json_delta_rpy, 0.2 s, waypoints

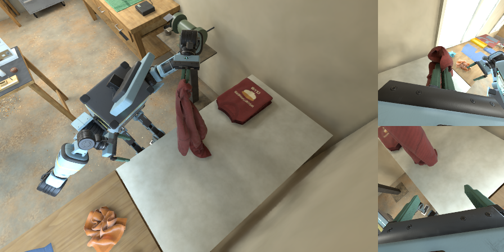R 371 -206 324, 43 43 -79, 69 -72 -1, 110. L 513 140 591, 46 -80 -39, -87 -49 0, 5. Base. Camera 897 -256 1215, -34 34 -88, 79 61 -7

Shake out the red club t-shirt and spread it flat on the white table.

{"right": {"position": {"x": 3.0, "y": -4.2, "z": 8.2}, "rotation": {"roll": 4.3, "pitch": -3.7, "yaw": 5.4}}, "left": {"position": {"x": -7.4, "y": -11.9, "z": 46.2}, "rotation": {"roll": -3.5, "pitch": -1.9, "yaw": 1.6}, "grip": 0.00}}
